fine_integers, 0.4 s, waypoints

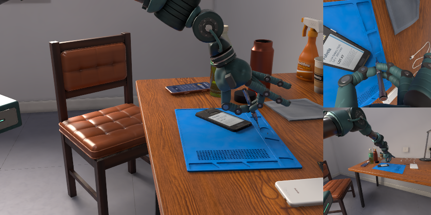R 707 519 55, 41 26 -87, 80 35 49, 0, tips 0 -10 127, 35 104 128, 12 6 130, -12 6 130, -35 90 140. Camera 1051 -299 404, -57 73 -37, 79 61 -1
70653,51891,5490,15407,23987,6786,0,0,-1015,12740,3454,10365,12795,1152,587,12970,-1151,613,12964,-3454,8950,13970

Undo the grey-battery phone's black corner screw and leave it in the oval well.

70555,51829,6315,15414,23994,6769,38,0,-707,12566,3454,10370,12789,1151,336,12845,-1152,298,12847,-3454,9143,13832
